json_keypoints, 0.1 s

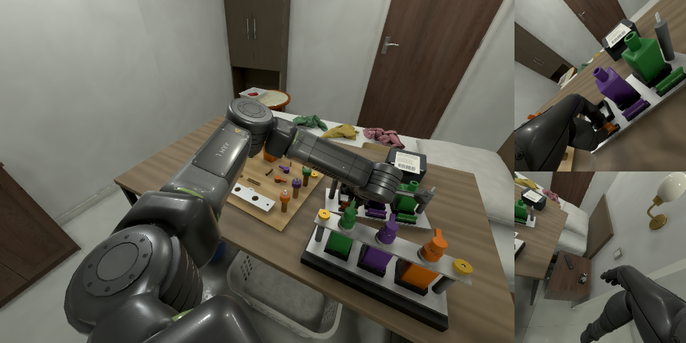R 365 -336 1190, 0 0 -100, 100 0 0, 96, tips 15 -12 123, 21 106 124, 4 106 125, -13 107 122, -28 104 102. L 553 272 902, -1 13 -99, -81 -59 -7, 0, tips 16 -39 124, 23 -54 125, 7 -53 125, -10 -43 56, -22 -42 51. Base. Head 54 37. Camera 63 69 1396, 44 65 -62, 81 -59 -3
{"right": {"points": [365.2, -336.0, 1310.2, 306.9, -335.6, 1190.4, 422.9, -335.7, 1190.1], "thumb": [15.0, -12.1, 123.1], "index": [21.1, 105.7, 124.2], "middle": [4.0, 106.3, 125.3], "ring": [-12.5, 106.7, 121.6], "little": [-28.1, 104.4, 102.2]}, "left": {"points": [553.8, 256.8, 1020.6, 544.8, 266.4, 900.9, 561.0, 278.1, 902.3], "thumb": [15.6, -38.9, 123.5], "index": [23.2, -53.7, 125.1], "middle": [6.9, -53.3, 125.2], "ring": [-10.0, -43.3, 55.7], "little": [-21.8, -41.7, 51.0]}, "base": [0.0, 0.0, 0.000], "head": [0.942, 0.647]}

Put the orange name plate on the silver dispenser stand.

{"right": {"points": [364.9, -335.6, 1310.3, 306.7, -335.3, 1190.5, 422.7, -335.3, 1190.2], "thumb": [14.9, -12.0, 123.1]}, "left": {"points": [554.6, 256.1, 1016.6, 545.7, 265.6, 896.9, 562.0, 277.5, 898.4], "thumb": [17.3, -48.8, 119.9], "index": [22.7, -48.1, 123.1], "middle": [5.8, -47.9, 122.4], "ring": [-10.1, -43.6, 55.4], "little": [-21.0, -40.8, 51.7]}, "base": [0.2, 0.1, 0.000]}
